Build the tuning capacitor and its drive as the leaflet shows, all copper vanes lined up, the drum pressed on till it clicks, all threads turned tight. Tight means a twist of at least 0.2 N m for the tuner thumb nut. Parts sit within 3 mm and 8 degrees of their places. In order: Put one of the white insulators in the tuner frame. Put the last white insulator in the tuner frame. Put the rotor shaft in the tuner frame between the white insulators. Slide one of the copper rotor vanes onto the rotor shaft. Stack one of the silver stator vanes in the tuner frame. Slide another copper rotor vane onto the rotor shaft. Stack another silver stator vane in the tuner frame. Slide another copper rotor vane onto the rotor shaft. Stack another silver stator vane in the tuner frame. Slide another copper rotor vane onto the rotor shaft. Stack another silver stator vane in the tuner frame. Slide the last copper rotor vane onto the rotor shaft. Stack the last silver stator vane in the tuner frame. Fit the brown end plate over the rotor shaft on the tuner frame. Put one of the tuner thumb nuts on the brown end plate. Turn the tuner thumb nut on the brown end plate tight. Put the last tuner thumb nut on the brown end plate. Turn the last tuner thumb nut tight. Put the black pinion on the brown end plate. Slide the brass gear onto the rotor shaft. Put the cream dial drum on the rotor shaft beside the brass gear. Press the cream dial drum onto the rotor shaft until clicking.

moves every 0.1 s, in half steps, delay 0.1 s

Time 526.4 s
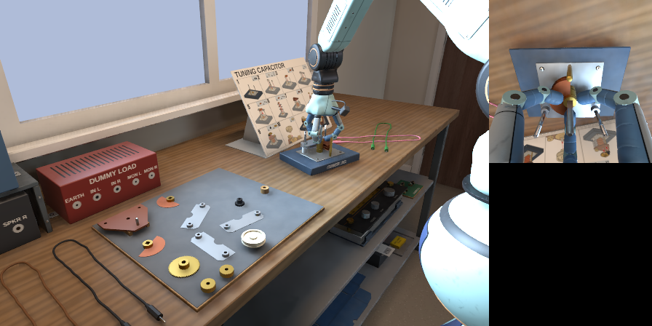C524 R555594494500600500400500498024t500479632i517509632m482510631e574470437

R498430496t500499501i501501500m500501501
R494434492i501501500
R482450476500496500500t500501500i498499499m502499499
R463474453500492500500t500505497i493496496m506496496
R446496427500482500500t500503499i497498499m503498499
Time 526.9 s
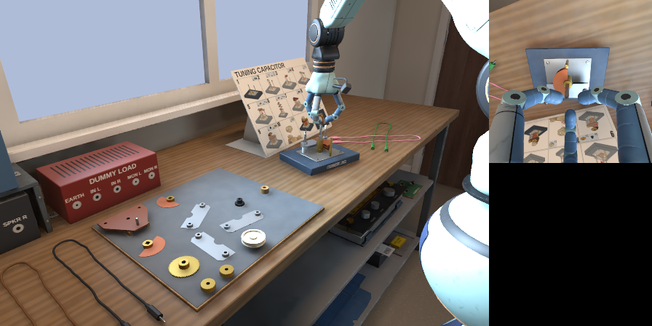C524 R553577492500600500400500497026t500479632i518510632m482511632e576461429

R434508411500470500500t500506497i493496496m507496496
R428516405498456500500t500500501i500500501m500500501
R426522402498442500500t500498502i503502502m497502502
R426524402498436500500i505503503
R426526398498432500500m497502502
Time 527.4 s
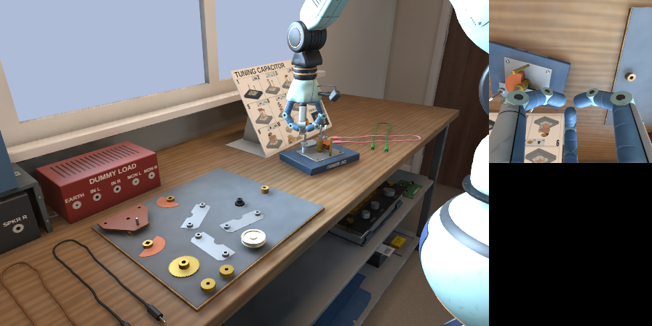C524 R535580468500600500407501464016t500483631i513507630m486508630e569456417

R426526398498432500500
R428526401498434502500
R428526403498434502500
R426526402498432502500
R426526400498434502500
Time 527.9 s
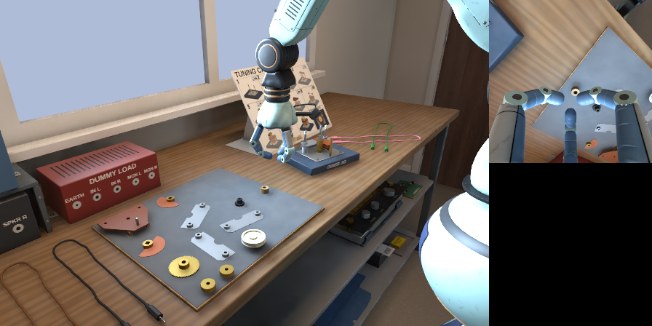C524 R515587440501600500447501415022t500481632i516510632m484510632e557457408

R428526401500436500500
R428526403500442500500
R430526403498454502500
R438528413498468502500
R451532431498482502500
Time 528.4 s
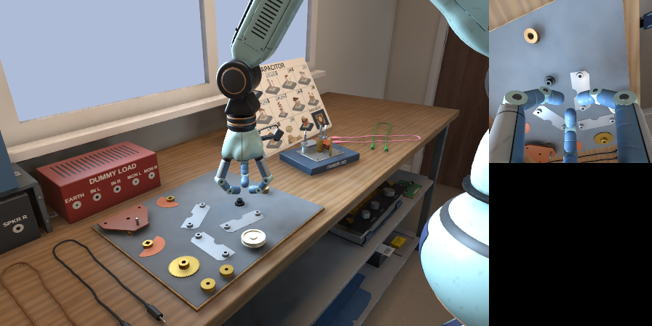C524 R495594413501600501502501400022t500481632i516510632m484510632e544463397

R465532453498492502500
R482526476
R494518492
R498510498
R500504500500500500500
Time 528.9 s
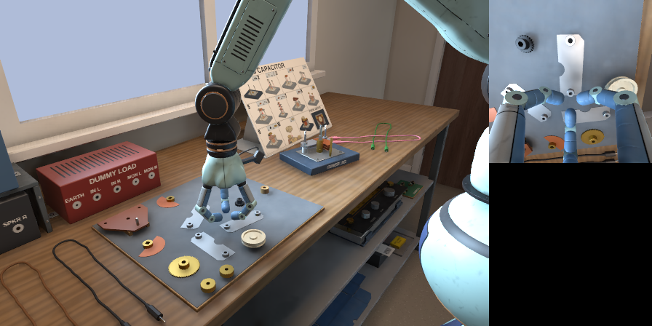C524 R487602401500600500511500401022t500481632i516510632m484510632e536469392

hold
hold
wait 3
R500506500
R500514500
R500526500
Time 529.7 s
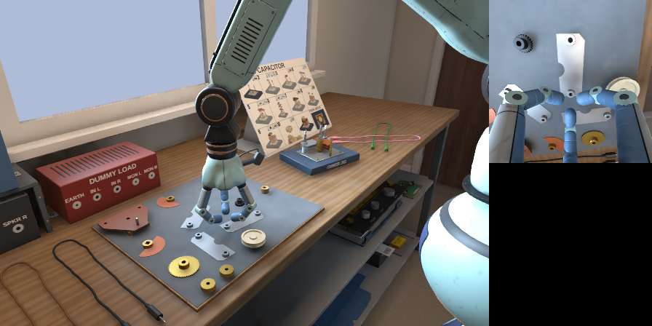C524 R487603401500600500511500401022t500481632i516510632m484510632e535470393

R500530500
R500524500
R502516498
hold
Ri500500501
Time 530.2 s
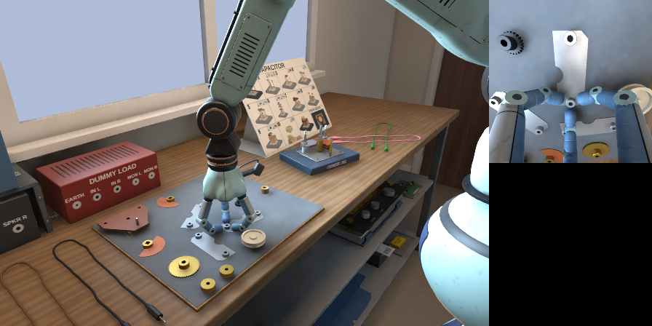C524 R487608401500600500511500401022t500481632i516509632m484510632e532474393

R500504500
hold
Rt500504501i497498501m504498500
hold
Rt500504501i497498501m504498500
Rt500503501i497498501m504497500
Rt500503501i497498501m504497500
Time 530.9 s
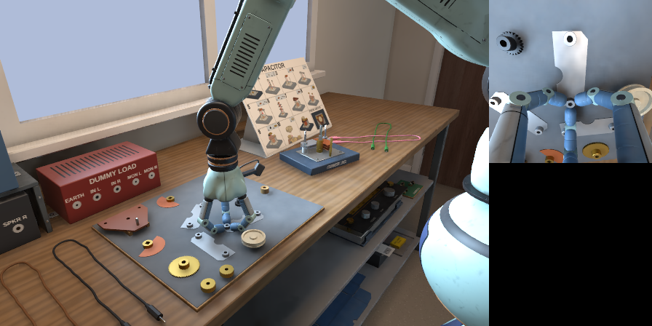C524 R487609401500600500511500401014t500485632i513508632m487508632e532474393

Rt500498501i496498501m500499500
Rt500500499i498499499m503498498
Rt500504497i493496495m508495494
Rt500509494i489494491m513493490
Rt500510494i488494491m514492489
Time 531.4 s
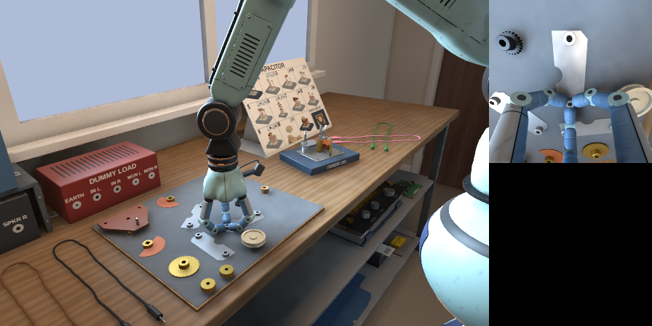C524 R487609401500600500511500401009t500487631i511506631m489506632e532474393

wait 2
R500492500
R502480502
R506462508
R514452520500502500500
R531452545500512500500
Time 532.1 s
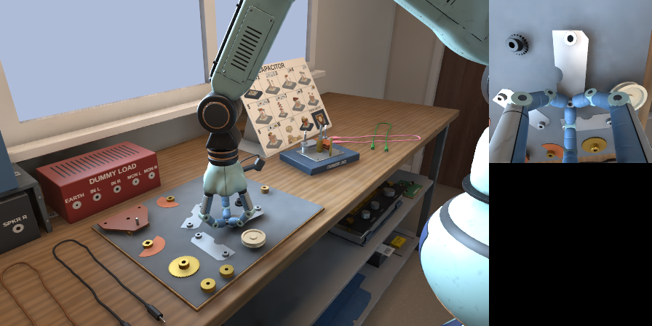C524 R488604402500600500511500401009t500488631i511506631m489507632e535470393

R549458569500526500500
R560464585500548500500
R566468593500568498500
R564472591500582498500
R560474585500592498500
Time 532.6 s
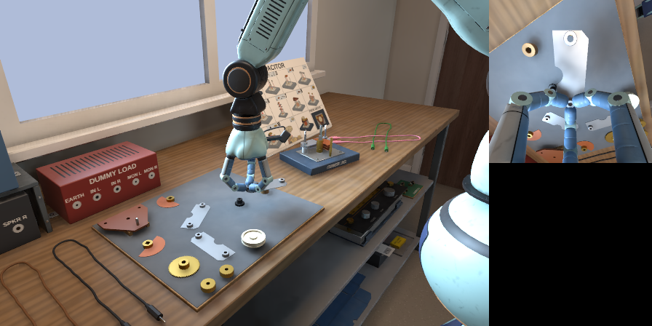C524 R501593421500600500476500403009t500488631i511506631m489507632e547461401

R558476581500594498500
R558476579502594498500
R558476581502596498500
R560476581502596498500
R558476581502594498500
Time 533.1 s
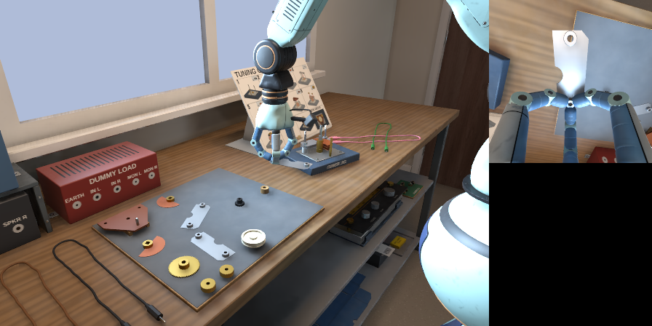C524 R517586444500600499409500459009t500488631i511506631m489507632e559457409

R556476581502594500500
R558476583502596500500
R560478581500596498500
R560482581500596498500
R558486583502596500500
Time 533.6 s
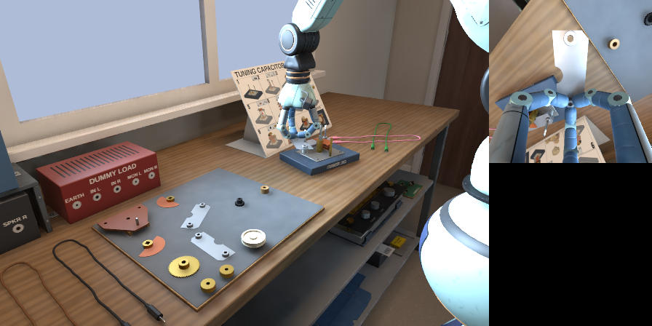C524 R533580466500600499411500546009t500488631i511506631m489507632e568456417

R562490587502596500500
R564494589502590498500
R568498593502578498500
R568500591500562500500
R556506577500538500500
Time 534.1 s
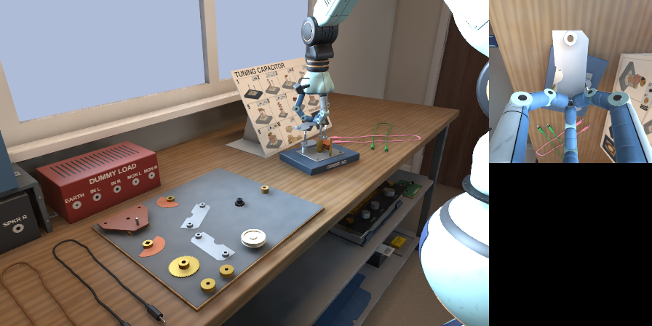C524 R550577490500600500477500597009t500488631i511506631m489507632e575461428

R543512561502520498500
R527516537
R512516518502502500500
R506510506
hold
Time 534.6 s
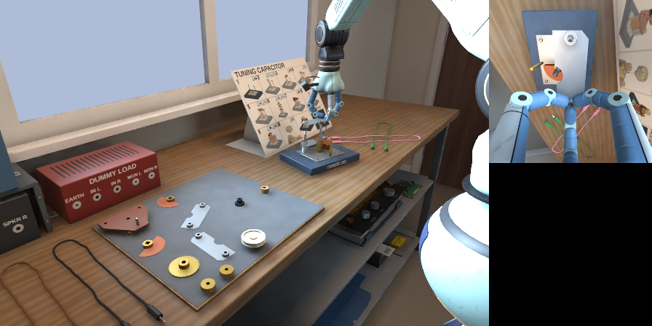C524 R560580504500600500497500600009t500488631i511506631m489507632e579468437

hold
R498500500
hold
hold
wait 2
R498502498t500508495m514491488
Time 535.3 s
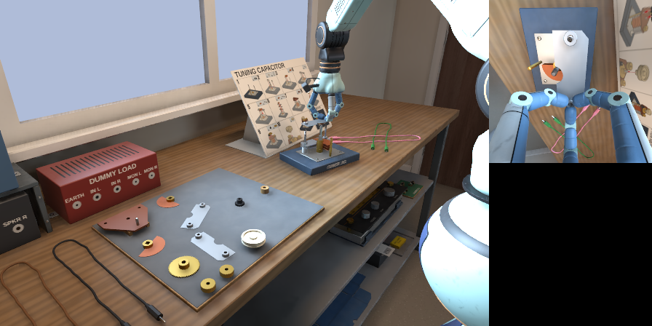C524 R561581504500600500497500600009t500488631i511506631m489507632e579468437

R498504498
R500506500
R500508500
R500510500
R500510500
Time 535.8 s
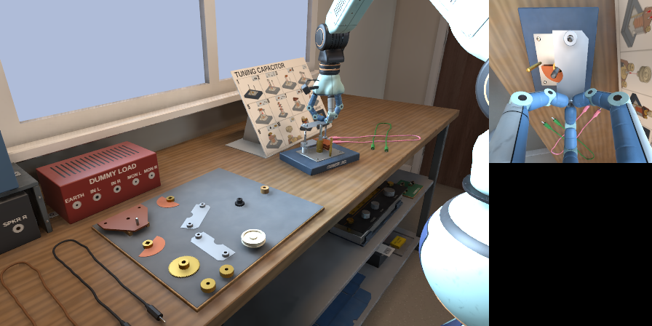C524 R560582504500600500497500600009t500488631i511506631m489506632e579469437

R500512500
R500512500
R500512500
R500510500
R500512500
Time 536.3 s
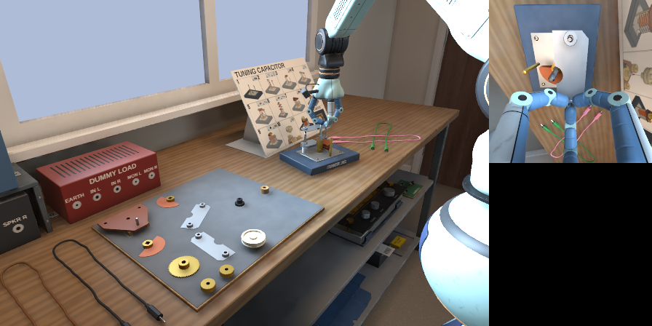C524 R561585504500600500497500600009t500488631i510506631m489506632e579470438

R500512500
R500512500
R500510500
R500510500
R500512498
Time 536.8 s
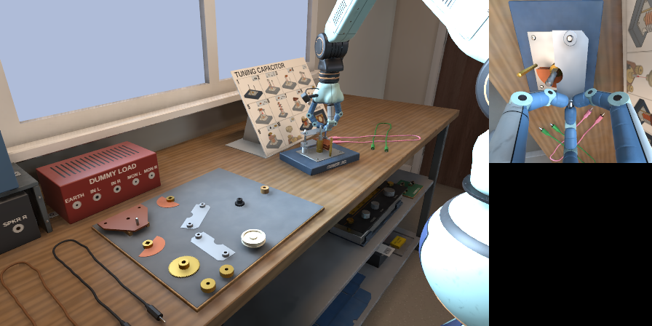C524 R561588504500600500497500600009t500488631i511506631m489506632e578472440

R500512498
R500512500
R500512500
R500510500
R500510500
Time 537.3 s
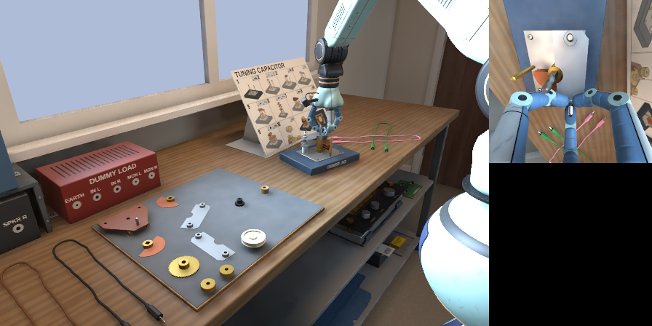C524 R561592504500600500497500600009t500488631i510506631m489506632e578474441

R500512500
R500512500
R500510500
R500506500
hold
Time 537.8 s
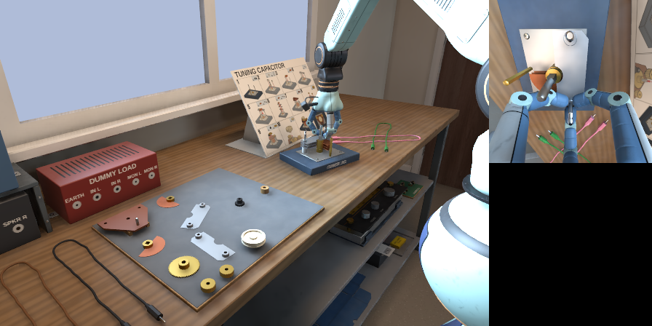C524 R561594504500600500497500600009t500488631i511506631m489506632e578475442

hold
Rt500506497i492495495m510493492
Rt500502499i497498499m503498498
R500500500t500499500i501501500m499501500
Rt500496500i503502500m497502500
Rt500496500i504502500m496502500
hold
Rt500498500
hold
Ri501501500
hold
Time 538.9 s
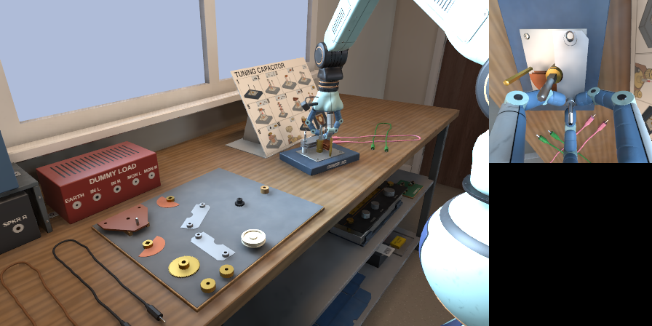C524 R561594504500600500497500600018t500483631i514508631m485509633e578475442

hold
R500488500
R500474500
R500450500t500500501i500500501
R498434498t500499501i501500501
R490432492
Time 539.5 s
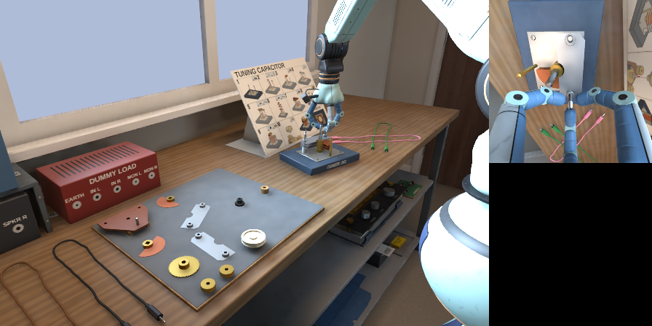C524 R560586504500600500497500600019t500483632i515509632m485509633e578472440

R480444480t500494501i506503501m495503500
R457464459500498500500
R437488437498496500500
R422502422498494500500t500498500
R414508414500490500500m499501500
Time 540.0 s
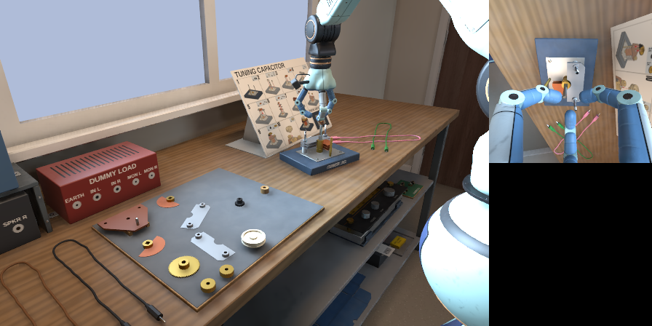C524 R549576493500600500495500600030t500477633i521512633m480511633e576463430

R412510410500488500500
R414514410498486500500
R414516412498484500500
R412518410498482500500
R412518410500480502500
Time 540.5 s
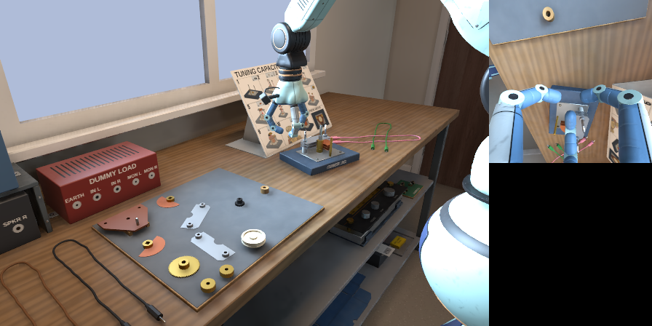C524 R526580468501600500482500598032t500476633i521512633m479512633e565459419

R412520408500480502500
R410520410498482502500
R410520410498482500500
R412518412498482502500
R414518410498482502500
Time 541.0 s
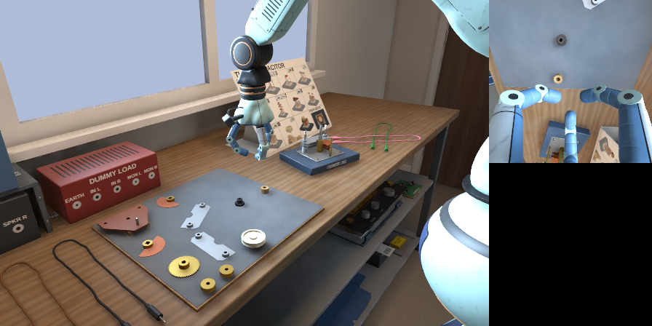C524 R501585443501600500464500593032t500476633i521512633m479512633e553462410

R414518412500482502500
R414520412500482502500
R414520412498482500500
R410520410498480500500
R410520410500482502500
